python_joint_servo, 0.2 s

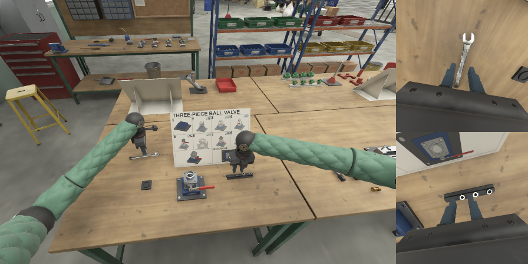R joints 58 50 -83 115 63 -82 -121, 639 -201 55, 0 0 -100, 11 -99 0, 28. L joints 31 36 -34 96 46 -103 135, 773 303 52, 0 0 -100, -97 -23 0, 30. Torso joints 849. Base. Head 0 42. Camera 148 0 764, 74 0 -68, 0 -100 0
right.servo_j([1.004, 0.873, -1.445, 1.999, 1.103, -1.431, -2.119])
right.gripper.move(0.028)
left.servo_j([0.548, 0.621, -0.594, 1.677, 0.805, -1.791, 2.354])
left.gripper.move(0.030)
torso.move(0.849)
base.move(0.000, 0.000, 0.000)
head.move(-0.001, 0.734)

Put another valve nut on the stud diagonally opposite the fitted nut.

right.servo_j([0.992, 0.868, -1.450, 1.985, 1.091, -1.418, -2.123])
head.move(-0.001, 0.732)
